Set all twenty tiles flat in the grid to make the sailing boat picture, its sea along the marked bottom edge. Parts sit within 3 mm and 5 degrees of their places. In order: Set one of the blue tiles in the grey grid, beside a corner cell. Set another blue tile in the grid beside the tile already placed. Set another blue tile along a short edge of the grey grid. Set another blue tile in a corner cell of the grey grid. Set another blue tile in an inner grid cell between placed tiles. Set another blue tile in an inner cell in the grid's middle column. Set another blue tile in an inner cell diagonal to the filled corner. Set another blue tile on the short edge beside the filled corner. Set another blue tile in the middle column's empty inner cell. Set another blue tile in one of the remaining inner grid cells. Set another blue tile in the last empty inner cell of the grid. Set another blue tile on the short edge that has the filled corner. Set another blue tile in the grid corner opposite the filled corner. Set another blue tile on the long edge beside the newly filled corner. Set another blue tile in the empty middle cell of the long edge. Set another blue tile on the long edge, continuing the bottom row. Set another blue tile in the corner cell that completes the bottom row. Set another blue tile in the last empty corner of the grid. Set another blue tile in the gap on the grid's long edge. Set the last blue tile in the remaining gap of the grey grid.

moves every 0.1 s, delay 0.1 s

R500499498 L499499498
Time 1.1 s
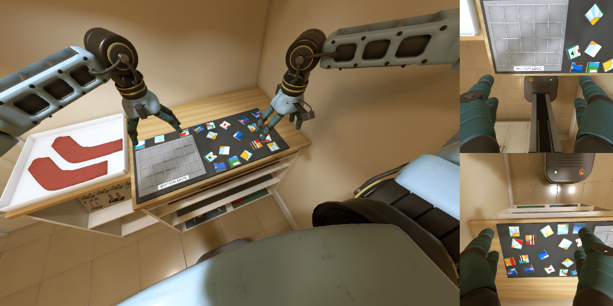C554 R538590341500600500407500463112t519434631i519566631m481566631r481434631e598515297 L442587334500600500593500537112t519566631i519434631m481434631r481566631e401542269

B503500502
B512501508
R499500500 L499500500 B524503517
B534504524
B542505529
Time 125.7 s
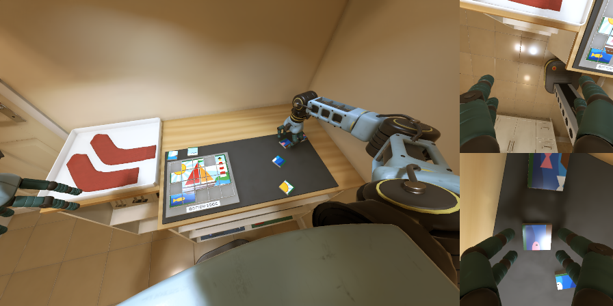C554 R570646377500600500553499415058t519463631i519537631m481537632r481463631e597569308 L394587275500600500593500537112t519566631i519434631m481434631r481566631e375548202

R501504499t500505500i500495500m500495500r500505500
R501508498501501500500
R501511498t500505500i500495500r500505500
R501510498t500505500i500495500m500495500r500505500
R500506499t500505500i500495500m500495500r500505500
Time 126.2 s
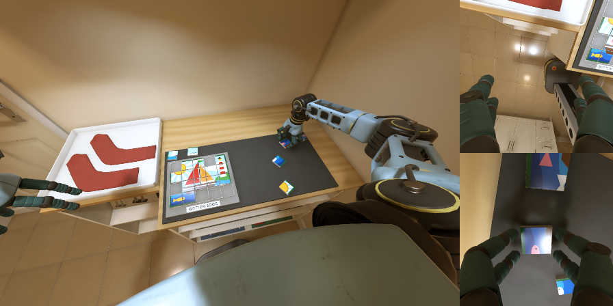C554 R571649377500600500552500415047t519469631i519532631m481532632r481468631e596570308 L394587275500600500593500537112t519566631i519434631m481434631r481566631e375548202

R500503499t500505500i500495500m500494500r500506500
Rt500501500i500495500m500494500r500506500
Rt500502499i500497499m500496499r500503499
R500501499t500506498i500492498m500491498r500508498
Ri500491498r500509497
Rm500491498r500509498
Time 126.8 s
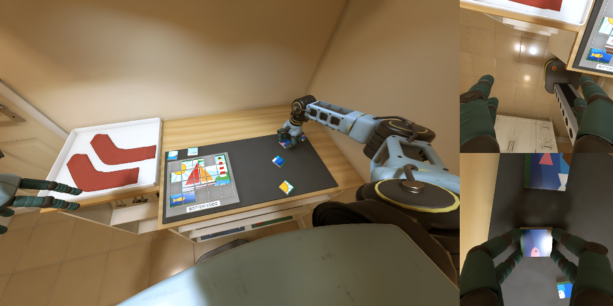C554 R571650377500600501552500415036t519474630i519527630m481528631r481473631e596570309 L394587275500600500593500537112t519566631i519434631m481434631r481566631e375548202

hold
Rt500504500i500493499m500491498r500507499
R500501499t500505500i500493499m500492499r500508499
R500495499t500505499i500492498m500491498r500509498
R499488498t500506498i500490497m500490497r500510497
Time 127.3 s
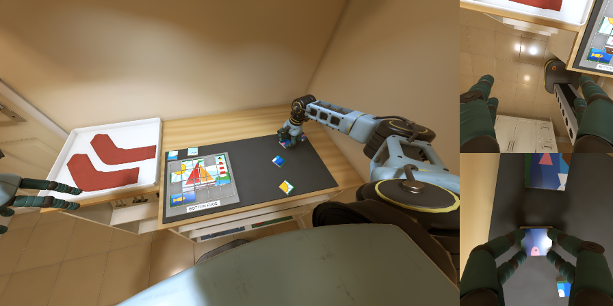C554 R571650377500600500552500415029t519477630i519523630m481523630r481478630e596570309 L394587275500600500593500537112t519566631i519434631m481434631r481566631e375548202

R493478494500494500500
R484472487500487500500
R469474476500475500500t500506499
R455480467500464500500
R444489460499455500500
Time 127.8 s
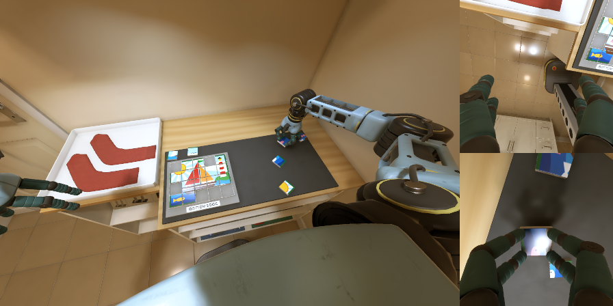C554 R562640370501600501572500430029t519477630i519523630m481523630r481478630e600566306 L394587275500600500593500537112t519566631i519434631m481434631r481566631e375548202

R439495456499450501500
R436498454499448501500e492503507
R436499453499448501500
R436499453499448500500
R435500453499448500500
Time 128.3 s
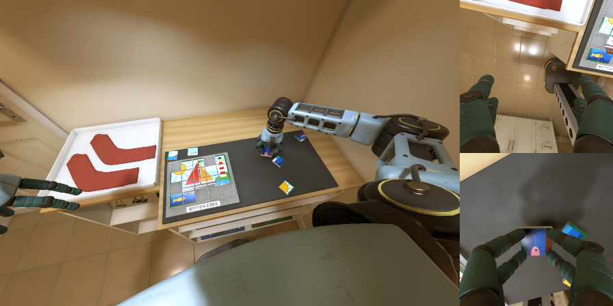C554 R535639351500600501600500497029t519477630i519523630m481523630r481478630e597568309 L394587275500600500593500537112t519566631i519434631m481434631r481566631e375548202

R435500454499448501500
R436499454500448501500
R436499454500448501500
R437499453500448501500
R437499454499449501500
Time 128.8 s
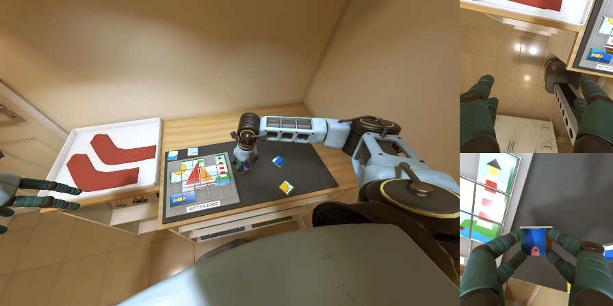C554 R505639330500600500568500573029t519477630i519523630m481523630r481478630e582575316 L394587275500600500593500537112t519566631i519434631m481434631r481566631e376548202

R437500454499449500500
R437500454499449500500
R439500455500450501500
R445502459500455501500
R453505465500461501500
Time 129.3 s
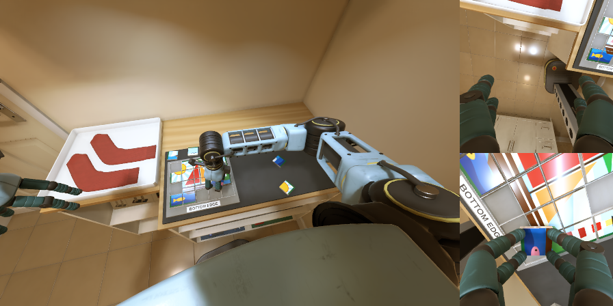C554 R482640313501600500508500600029t519477630i519523630m481523630r481478630e557580322 L394587275500600500593500537112t519566631i519434631m481434631r481566631e376548202

R466508474500471501500
R477510483500480501500
R489507490
hold
R500500498500499501500
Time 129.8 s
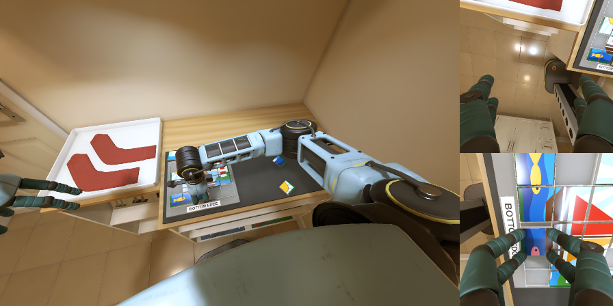C554 R472643306500600500479500598029t519477630i519523630m481523630r481478630e546581321 L394587275500600500593500537112t519566631i519434631m481434631r481566631e376548202

hold
R501500500
hold
R501501500
R501504501
R501507501
R501508500
